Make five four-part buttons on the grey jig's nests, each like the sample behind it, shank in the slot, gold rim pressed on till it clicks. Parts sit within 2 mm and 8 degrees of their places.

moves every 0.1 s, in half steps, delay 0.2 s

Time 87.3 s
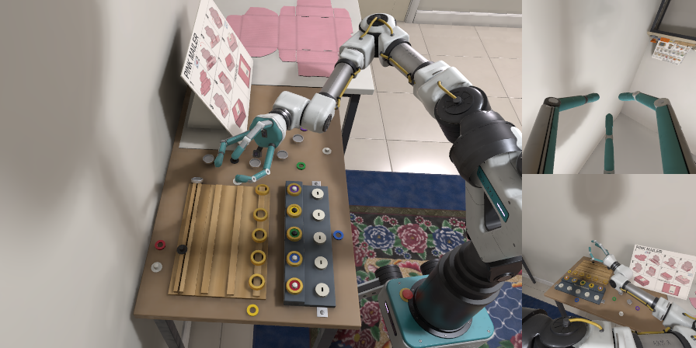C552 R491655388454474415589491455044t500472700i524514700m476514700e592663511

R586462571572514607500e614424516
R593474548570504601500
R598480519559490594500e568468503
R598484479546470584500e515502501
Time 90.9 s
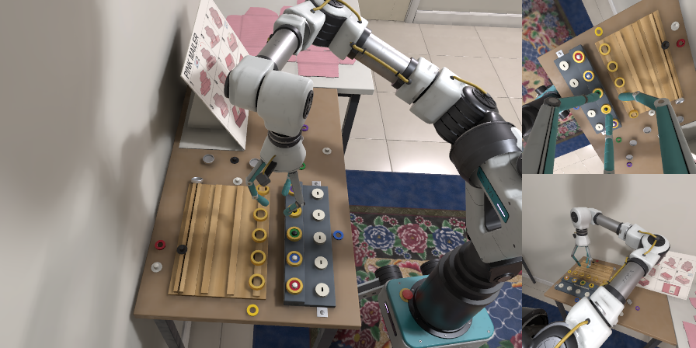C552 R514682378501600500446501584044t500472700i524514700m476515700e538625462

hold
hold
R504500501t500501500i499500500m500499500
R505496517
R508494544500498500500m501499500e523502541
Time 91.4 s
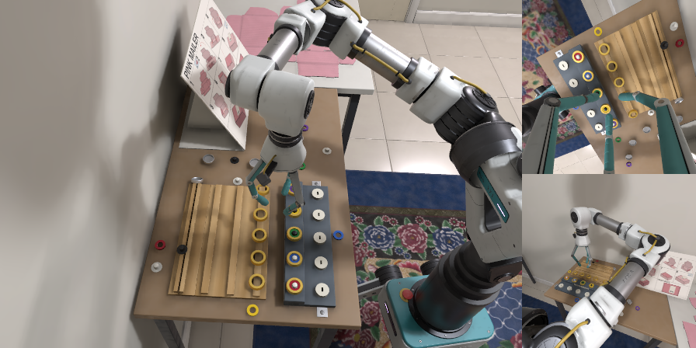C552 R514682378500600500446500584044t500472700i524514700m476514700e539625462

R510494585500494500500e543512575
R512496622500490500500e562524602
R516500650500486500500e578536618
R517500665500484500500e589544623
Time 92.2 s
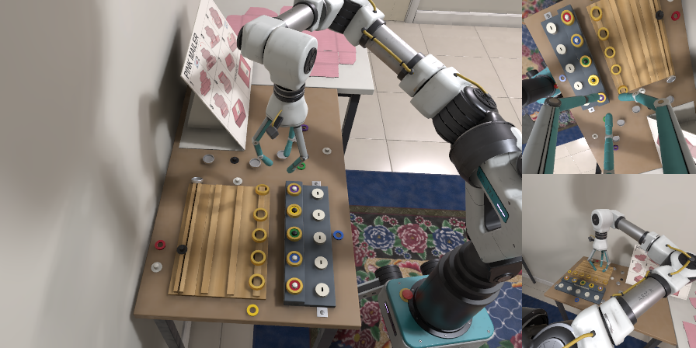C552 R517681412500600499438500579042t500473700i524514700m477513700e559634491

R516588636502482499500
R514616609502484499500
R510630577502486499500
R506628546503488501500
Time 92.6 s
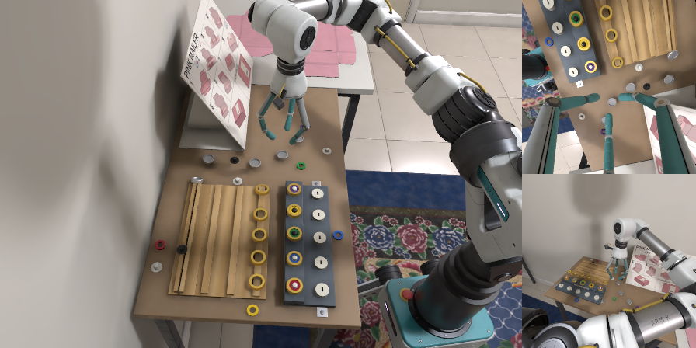C552 R520691437500600499431501572042t500473700i524514700m477513700e576645504

R505606523503492501500
R505580509
R503548503
R502524499500498500500
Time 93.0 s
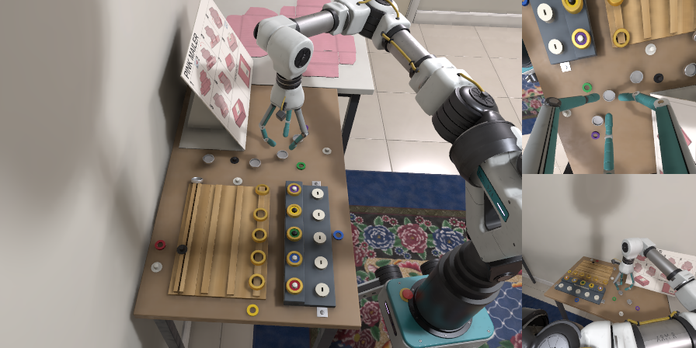C552 R520710445500600500426500568042t500473700i524514700m477513700e582652508

hold
hold
hold
hold
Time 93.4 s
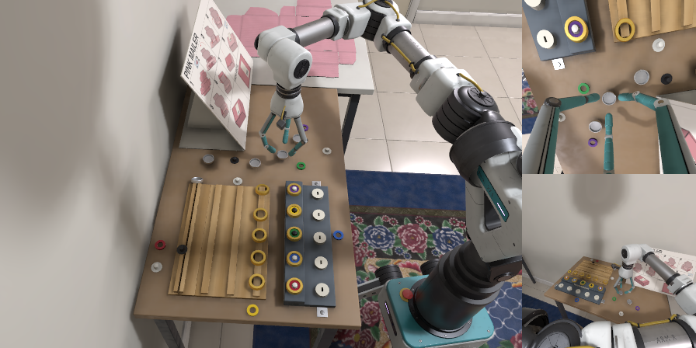C552 R520714445500600500426500567042t500473700i524514700m477513700e583652508

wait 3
R502500499
hold
hold
R502510499t500501500i499499500
R501518497
R503526497
R501528497
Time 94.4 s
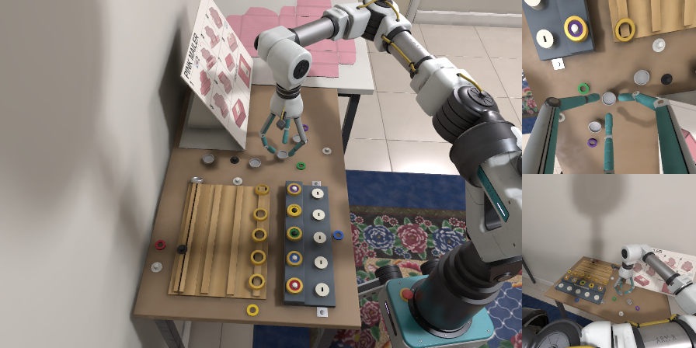C552 R520715445500600500426500567040t500473699i523514699m477513700e583653508

R501526497
R501522497
R503516497
R503510497
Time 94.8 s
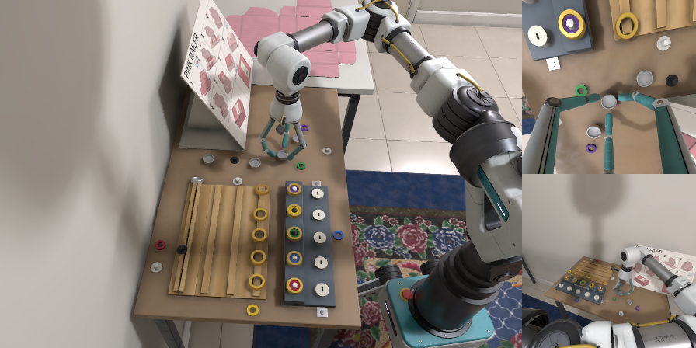C552 R520719445500600500426500567040t500474699i523513699m477513700e583653508

R502506499
hold
R502502499
Rt500503500i498498500m503499500
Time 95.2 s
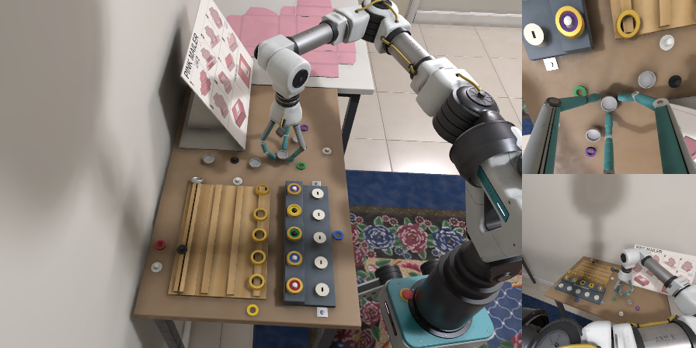C552 R520721445500600500426500567040t500474699i523513699m477513700e583654508

Rt500508500i493496500m507496500
Rt500503500i499499500m502499500
Rt500505499i493496498m507496498
Rt500509497i488493496m511493496
Rt500510497i487492496m513493496
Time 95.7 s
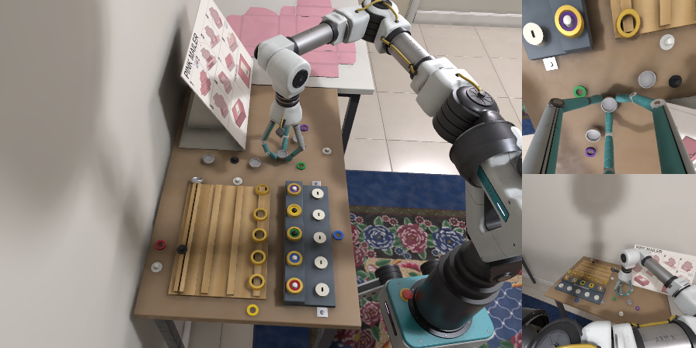C552 R520721445500600500426500567031t500478700i519511700m481511700e583654508

hold
Rm511494497
hold
hold
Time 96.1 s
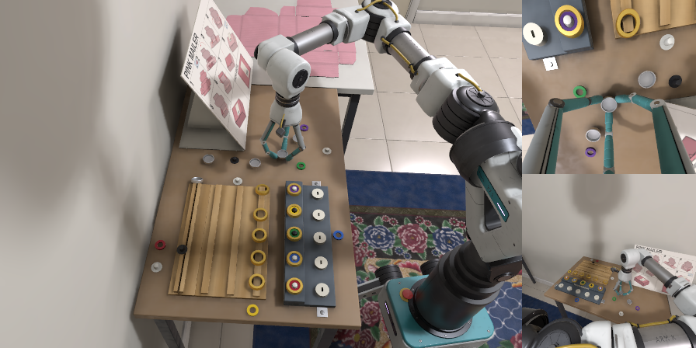C552 R520721445500600500426500567027t500480699i517510699m483510699e583654508

R501496497
R501490497e503488503
R505470494e499490498
R512452484e495484497
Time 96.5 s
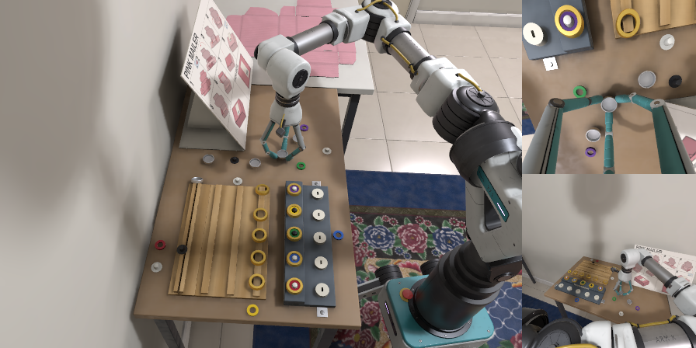C552 R520720445500600500426500567027t500480699i517510699m483510699e583653508

R532444450
R556448413
R577464379
R587482365
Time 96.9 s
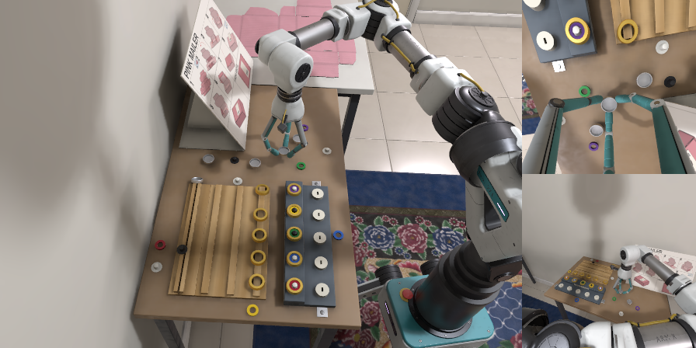C552 R523713441500600500426500567027t500480699i517510699m483510699e581650507

R588494367e428472460
R579500380e429470455
R563504407e444472461
R544508435e462482472
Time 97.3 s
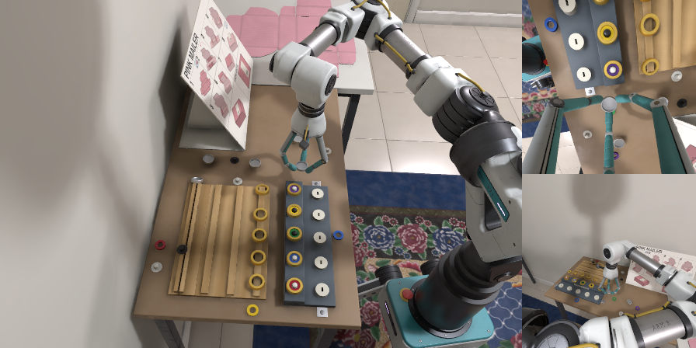C552 R535710421500600501426499567027t500480699i517510699m483510699e569646500

R526508462e481494487
hold
hold
hold
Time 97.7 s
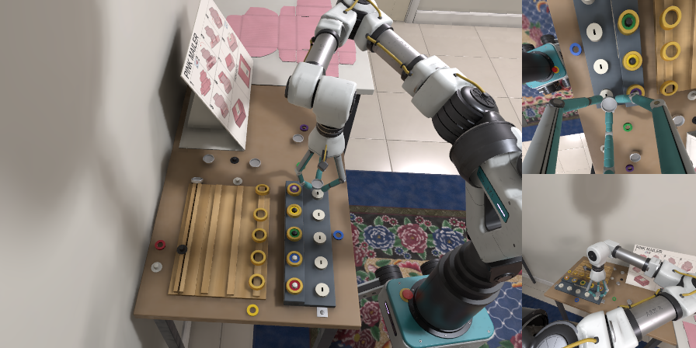C552 R542711411500600501426500567027t500480699i517510699m483510699e563643496

hold
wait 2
R503506497
R505512494
R505518494
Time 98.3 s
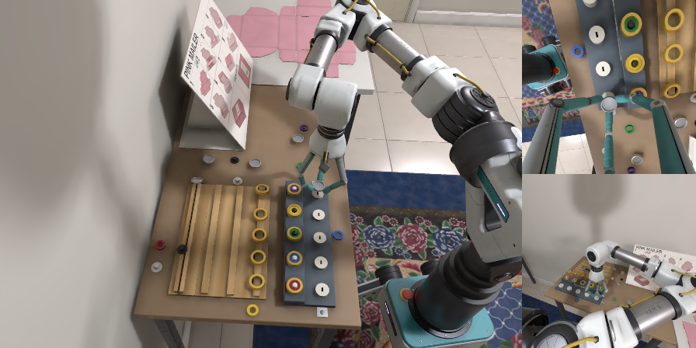C552 R542711410500600500426500567027t500480699i517510699m483510699e563643496

R503520497
R503520497
R502516499
R501512497
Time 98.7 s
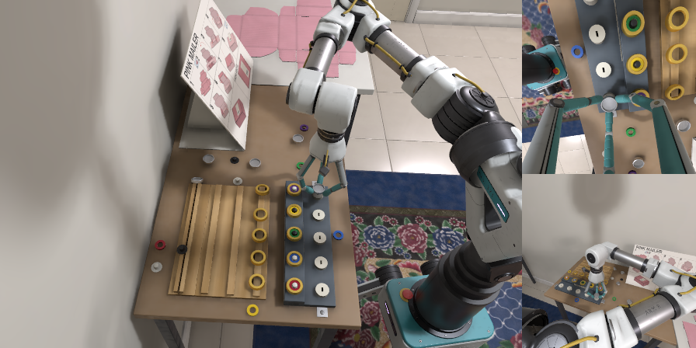C552 R543714410500600500426500567027t500480699i517510699m483510699e562644496

R501510497
hold
Rt500506498i492494497m508495497
Rt500502499i497498499m503498499
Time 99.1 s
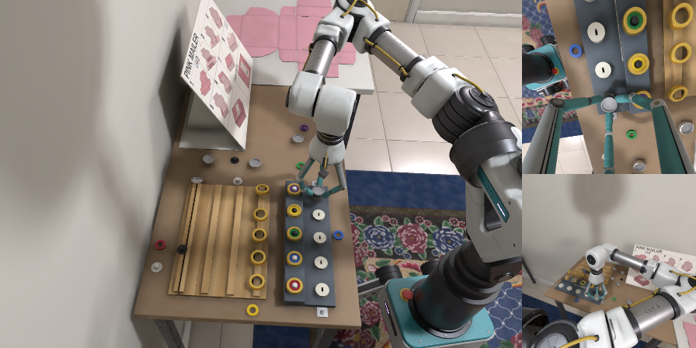C552 R542716410500600500426500567027t500480699i517510699m483510699e562645496

Rt500499500i501500500m500501500
Rt500499500i501501500m499501500
Rt500498500i502501500m498501500
Rt500498500i502501500m498501500
Rt500495500i504502500m496502500
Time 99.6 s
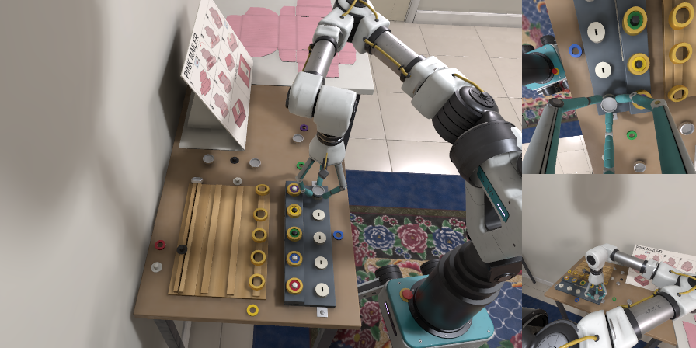C552 R542716410500600500426500567030t500478699i519511699m481511699e562645496

Ri504502500m496502500
hold
Rm498501500
Rt500499500
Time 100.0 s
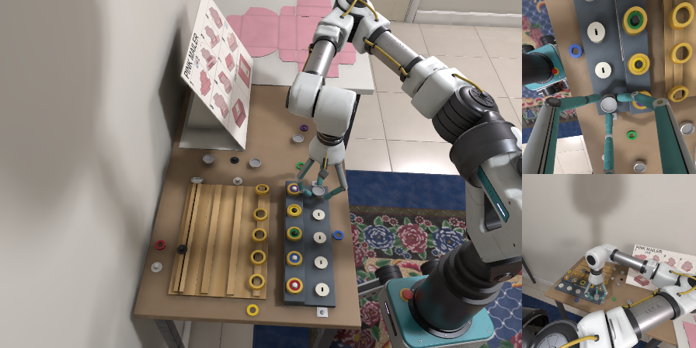C552 R542716410500600500426500567040t500473699i523513699m477513699e562645496

hold
Rt500499500
Rt500500501
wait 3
R502490499
R504480499t500503500i498499501m502499501
R502474499t500503499i498499500m502499500
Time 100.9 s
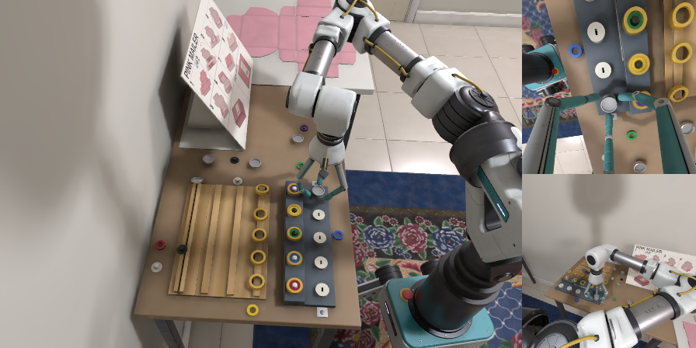C552 R542715410500600500426500567042t500472700i524513699m476514699e562645496

R502476499t500507498i492496498m508495498
R502484499t500504500i496498500m504498500
Rt500508501i493496501m507496501
Rt500509501i492495501m508495501
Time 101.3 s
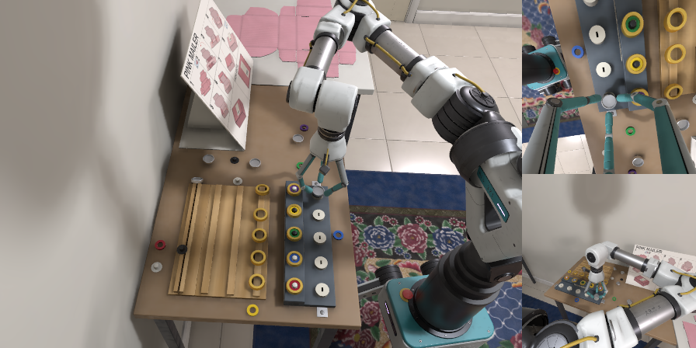C552 R542712410500600500426500567029t500479698i518510698m482510698e563644496

Rt500502499i497498499m503498499
Rt500506498i491495497m509495497
Rt500503500i497499500m503499500
Rt500504500i496498500m504498500
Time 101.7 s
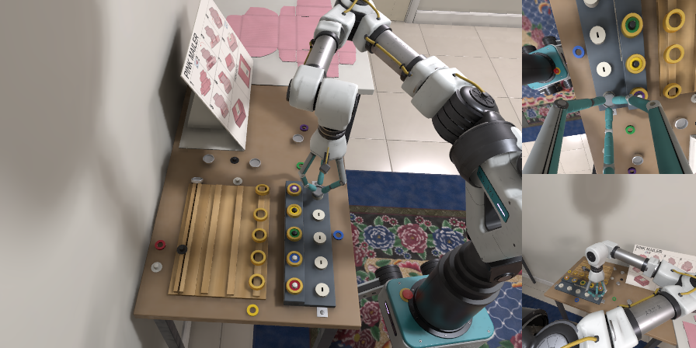C552 R543711410500600500426500567015t500485698i511507698m488507698e563644496

Rt500505499i493496498m507496498
Rt500499500i501500500m499500500
Rt500502499i497498499m503498499
Rt500498502i504502502m496502502
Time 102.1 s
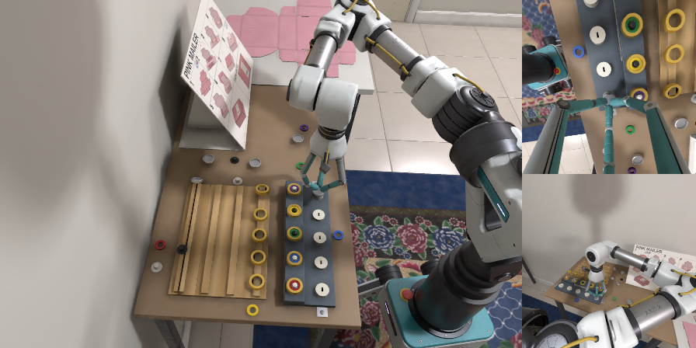C552 R543711410500600500426500567004t500490698i507504698m493504698e563644496

R502504499i503502502
R502506499
R502510499
R501510497
R501510497
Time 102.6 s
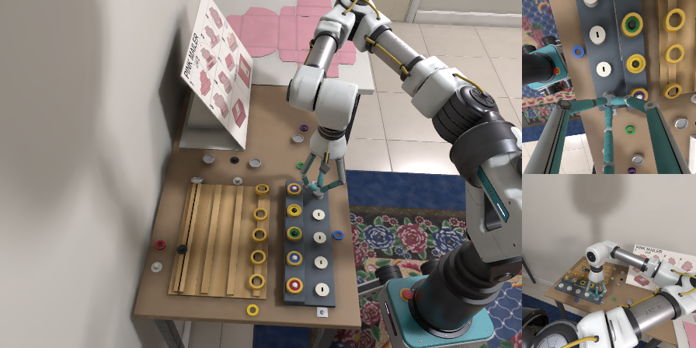C552 R543712410500600500426500567008t500489700i509505700m491505699e563644496

R501508497501506502500
R502506499501518502500
R504504499501550502500
R502504499500584500500m500501500e508496504
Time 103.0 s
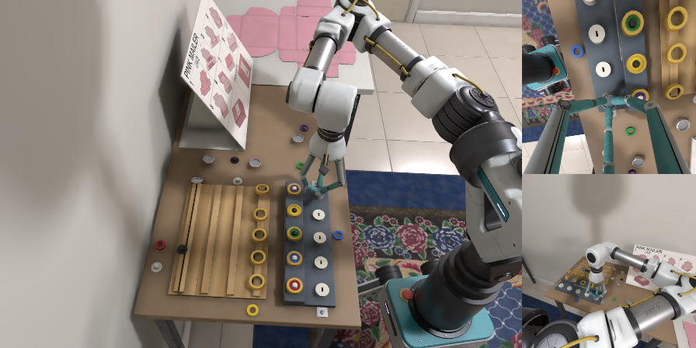C552 R542713410500600500427500568008t500489700i509505700m491505699e563644496

R501504497500610500500
R501504497500622500500t500499500
R501504497500626500500m499501501
R501504497500626500500t500498500e506498505
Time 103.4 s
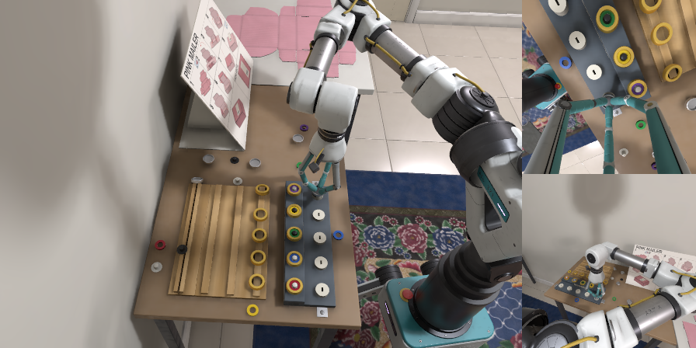C552 R542713410500600500463500593007t500490700i509505699m492505699e563644496

R502502499500628500500m498501501
R501502497501628502500i502501500e508490506
R501502497501628502500
R503502497501628502500t500498501i502501501m498502501
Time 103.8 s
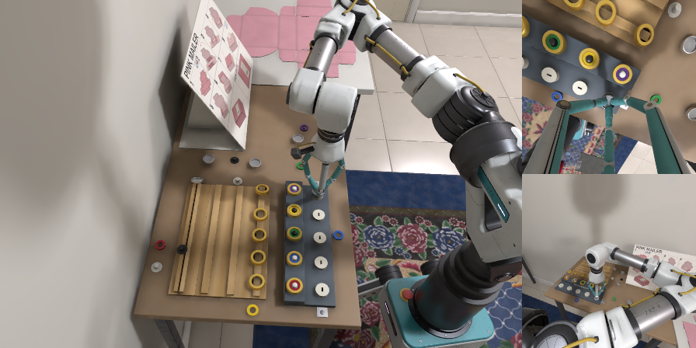C552 R542713410500600500539500592007t500490699i509505699m491505699e563643496

R501502497500628500500t500500501i500500501m500501500
R502502499500628500500t500501500m501500500e509496508
R502500499500628500500i499499499
R502500499500628500500
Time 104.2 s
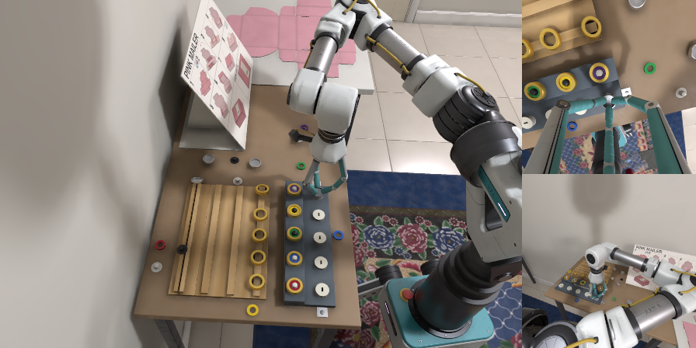C552 R542714410500600500585500553011t500488700i510506700m490506700e563642496

R501502497500626500500e508492506
R501504497500620500500
R503502497500588500500
R503502497500552500500
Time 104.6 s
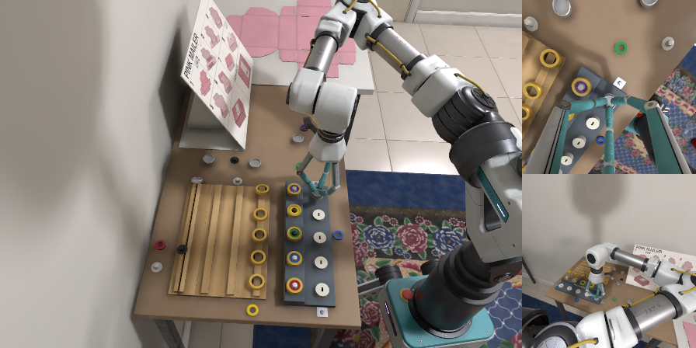C552 R542714410500600500599500486009t500489700i509505699m491506700e563641496

hold
hold
hold
hold
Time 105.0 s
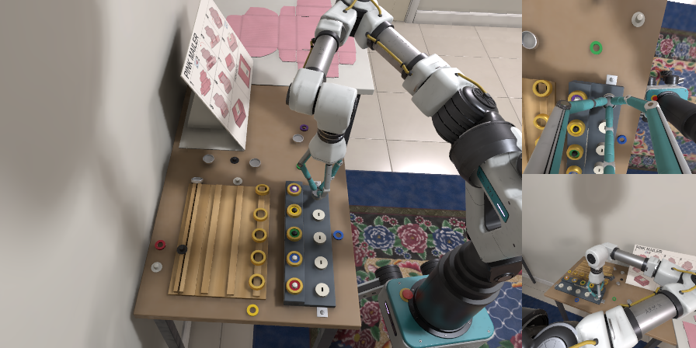C552 R542714410500600500590500457009t500489700i509505699m491506700e563641496

R502506499500512500500t500498500i502501501m498500500
R502508499500530500500
R502508499500564500500i502501500
R502506499501594502500m499501500
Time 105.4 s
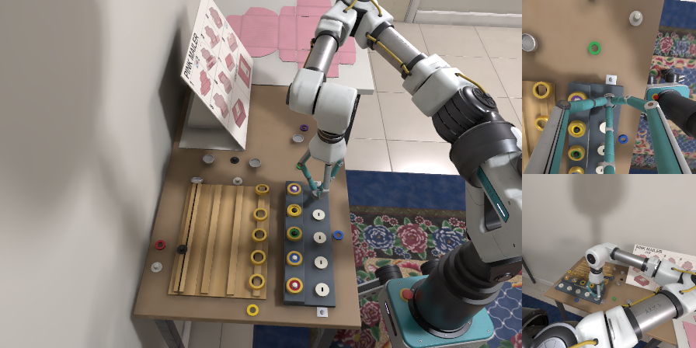C552 R542714410500600500587500452010t500488699i510505699m490506700e563641496

R501504497500616500500t500498500i502502500m498501500e504496501
R502504499500622500500
R502500499500600500500t500497501i502503501m497501501
R502498499500570500500t500497501
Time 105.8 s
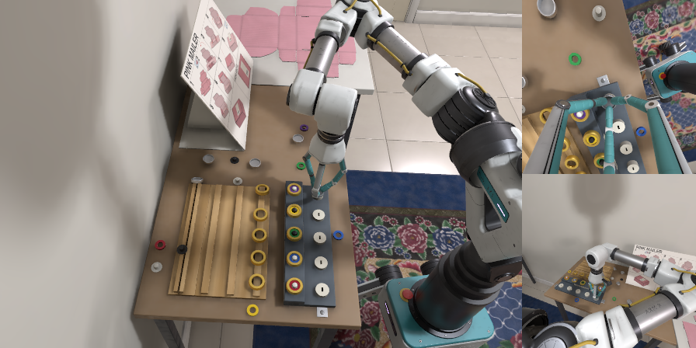C552 R542714410500600500549500413009t500489699i510505699m491506699e563640496

R504502499500538500500i502503501m496501501
R504506499t500497501i502502501m497501501
R502506499500502500500t500497501
R502506499502488499500
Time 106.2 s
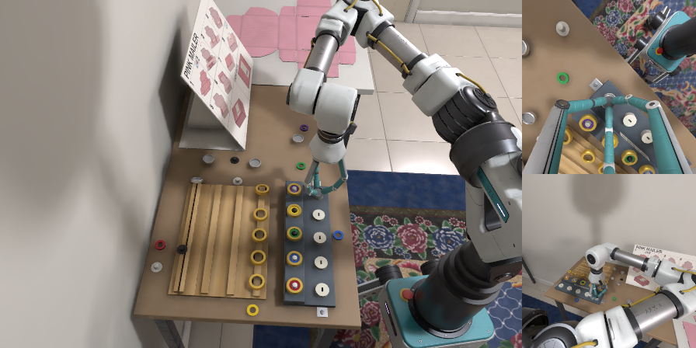C552 R542714410500600500521500402012t500488699i511506699m489506699e564640496

R502506499502456499500m497501501
R502506499502430499500t500496502i503502502e503500503
R502506499500436500500
R502506499500458500500
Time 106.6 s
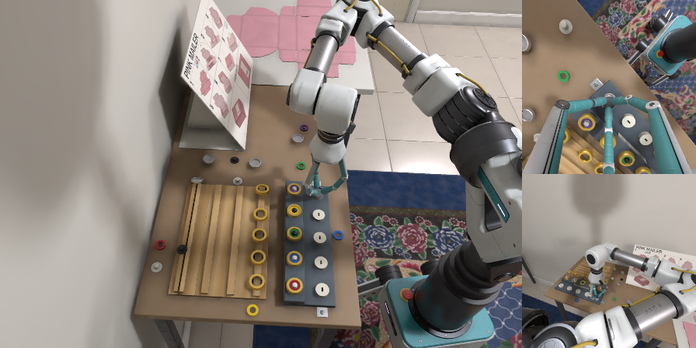C552 R542714410500600500537500407011t500488699i510507699m489505699e563640496

Rt500495501m498503501
Ri505501502
hold
R502506499t500495501i506501502m497504501
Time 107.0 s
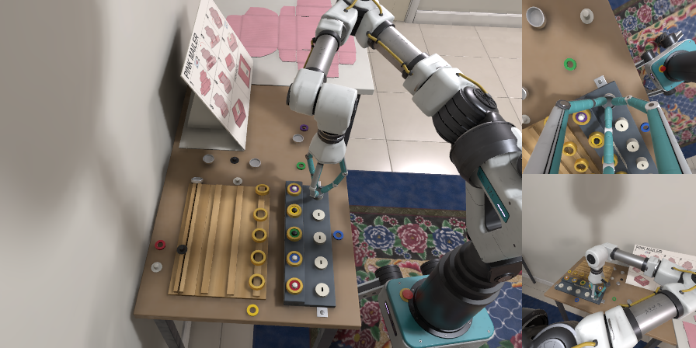C552 R542714410500600500553500415011t500488699i509507699m489505699e564640496

Rt500494502
R502502499i507501502m497504502
R500496500t500491502i509503502m495505502
R495480504t500484501i515507501m489509501
R485468511501502502500t500477501i520511501m482512501
R453466530501508502500t500488499i513508499m488506499
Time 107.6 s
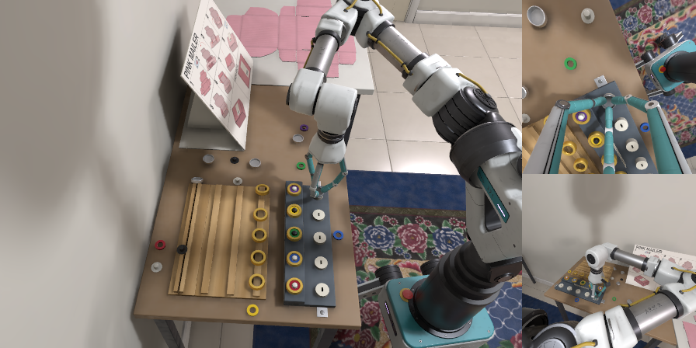C552 R542714410500600500553500415016t500485700i513507700m488508700e564640496

R420474551503516503500t500500499i501502499m497500499
R392488568505522503500t500505499i495498499
R376496579505528503500t500504500m503498500
R369500584506530505500e509504508
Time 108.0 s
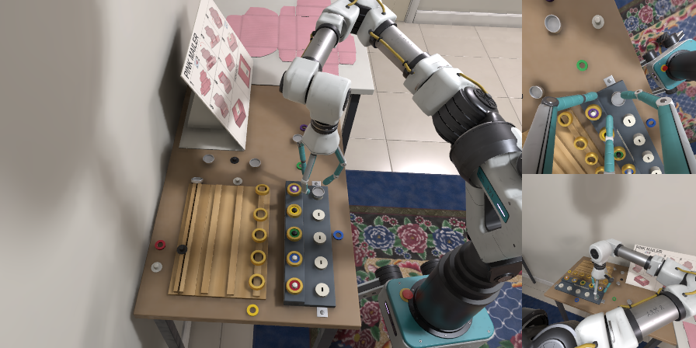C552 R534709415499600501549501413048t500470700i527515700m474515699e566640498

R370502586504530505500t500501500
R382508578504526505500
R399518566504522505500
R430528545
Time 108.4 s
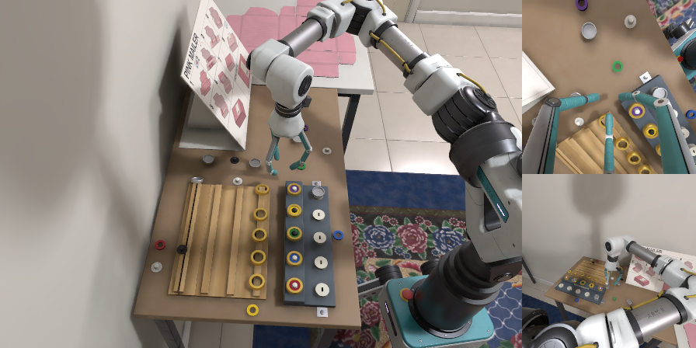C552 R513709429499600503534503406042t500472700i524514699m476514699e567641498

R460534525503508503500
R483528512
R495516504
R500508500501502502500
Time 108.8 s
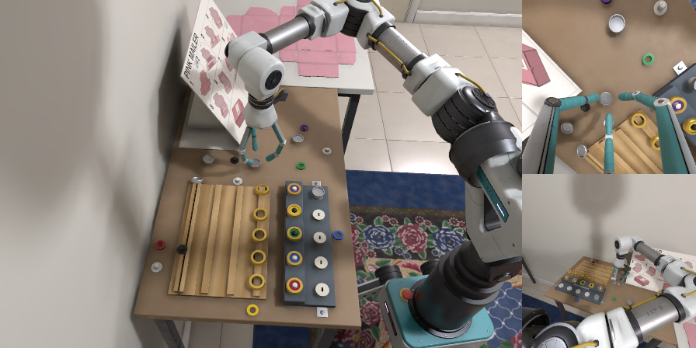C552 R502713436498600504527504404042t500473700i524514699m476514699e565643498

hold
hold
hold
hold
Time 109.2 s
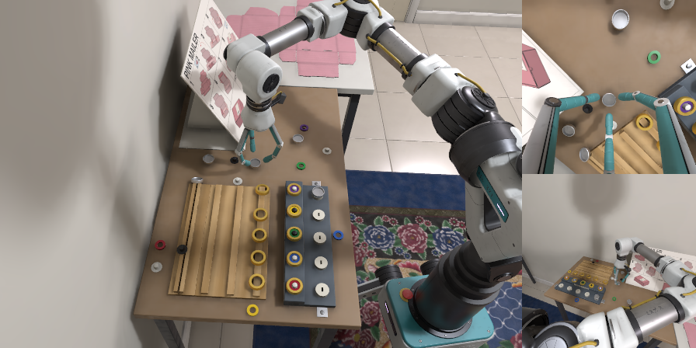C552 R501714437497600504526505403042t500473700i524514699m476514699e565643498

R502508499t500503499i497498499m503498499
R502516499t500507498i491495498m508495498
R502524499t500501500i499500500m500499500
R502526499t500498501
R502524499m496503501
R502520499
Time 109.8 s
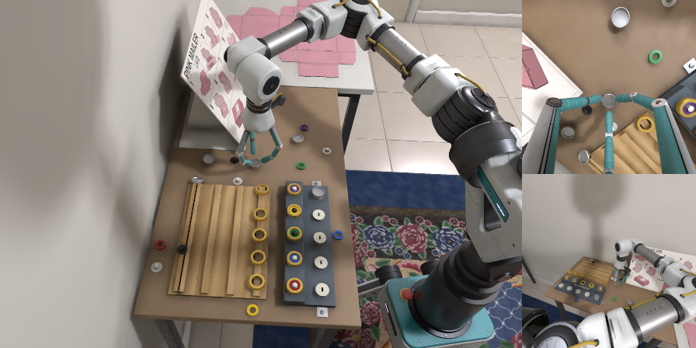C552 R501717437497600504526505403033t500476699i520511699m480511699e565644498

R502516499
R502512499
hold
hold
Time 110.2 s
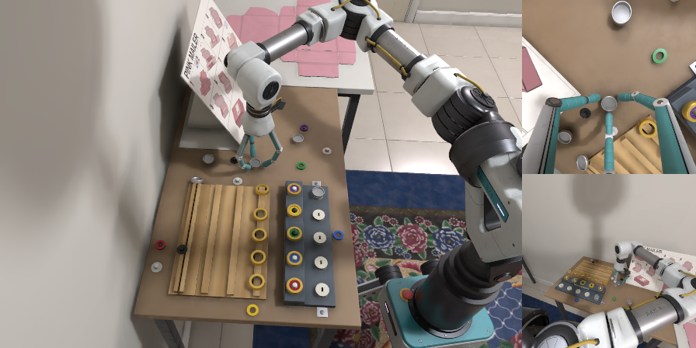C552 R501720437497600504526505403039t500474699i522513699m478513699e565645498

hold
Rt500506500i496497500m504497500
Rt500511500i491495500m509494500
Rt500503499i497498499m503498499
